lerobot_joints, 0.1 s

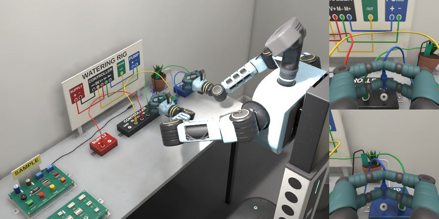R joints 70 32 -108 89 150 68 30, 656 -129 103, 100 0 -3, 0 -100 0, 0, tips 19 -4 108, 19 5 108, -19 8 107, -19 -9 107. L joints 69 29 -108 88 150 69 29, 656 112 103, 100 0 -3, -1 -100 0, 0, tips 19 4 108, 19 -6 109, -19 -9 107, -19 9 108. Torso joints 629. Base. Camera -478 1210 1340, 53 -56 -64, -74 -68 -2
{"right_j1.pos": 69.5, "right_j2.pos": 31.9, "right_j3.pos": -108.1, "right_j4.pos": 89.5, "right_j5.pos": 150.0, "right_j6.pos": 67.5, "right_j7.pos": 29.7, "right_grip.pos": 0, "right_thumb_x.pos": 18.6, "right_thumb_y.pos": -4.2, "right_thumb_z.pos": 108.4, "right_index_x.pos": 18.6, "right_index_y.pos": 5.5, "right_index_z.pos": 107.8, "right_middle_x.pos": -18.6, "right_middle_y.pos": 8.4, "right_middle_z.pos": 107.2, "right_ring_x.pos": -18.6, "right_ring_y.pos": -9.4, "right_ring_z.pos": 107.3, "left_j1.pos": 69.3, "left_j2.pos": 29.1, "left_j3.pos": -108.1, "left_j4.pos": 88.0, "left_j5.pos": 150.4, "left_j6.pos": 68.5, "left_j7.pos": 29.1, "left_grip.pos": 0, "left_thumb_x.pos": 18.6, "left_thumb_y.pos": 4.4, "left_thumb_z.pos": 108.3, "left_index_x.pos": 18.6, "left_index_y.pos": -5.8, "left_index_z.pos": 108.9, "left_middle_x.pos": -18.6, "left_middle_y.pos": -9.1, "left_middle_z.pos": 107.4, "left_ring_x.pos": -18.6, "left_ring_y.pos": 8.6, "left_ring_z.pos": 107.6, "t1.pos": 629.0, "forward.pos": 0.0, "left.pos": 0.0, "turn_left.pos": 0.0}

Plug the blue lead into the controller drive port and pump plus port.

{"right_j1.pos": 68.9, "right_j2.pos": 31.1, "right_j3.pos": -108.0, "right_j4.pos": 88.4, "right_j5.pos": 149.6, "right_j6.pos": 67.9, "right_j7.pos": 30.2, "right_grip.pos": 0, "right_thumb_x.pos": 18.6, "right_thumb_y.pos": 12.7, "right_thumb_z.pos": 89.5, "right_index_x.pos": 18.6, "right_index_y.pos": -17.6, "right_index_z.pos": 79.7, "right_middle_x.pos": -18.6, "right_middle_y.pos": -13.7, "right_middle_z.pos": 81.1, "right_ring_x.pos": -18.6, "right_ring_y.pos": 13.5, "right_ring_z.pos": 82.0, "left_j1.pos": 69.0, "left_j2.pos": 28.5, "left_j3.pos": -108.1, "left_j4.pos": 87.0, "left_j5.pos": 150.2, "left_j6.pos": 68.4, "left_j7.pos": 29.4, "left_grip.pos": 0, "left_thumb_x.pos": 18.6, "left_thumb_y.pos": -12.6, "left_thumb_z.pos": 89.5, "left_index_x.pos": 18.6, "left_index_y.pos": 18.1, "left_index_z.pos": 79.3, "left_middle_x.pos": -18.6, "left_middle_y.pos": 13.2, "left_middle_z.pos": 81.8, "left_ring_x.pos": -18.6, "left_ring_y.pos": -13.9, "left_ring_z.pos": 81.6, "t1.pos": 629.0, "forward.pos": 0.0, "left.pos": 0.2, "turn_left.pos": 0.0}
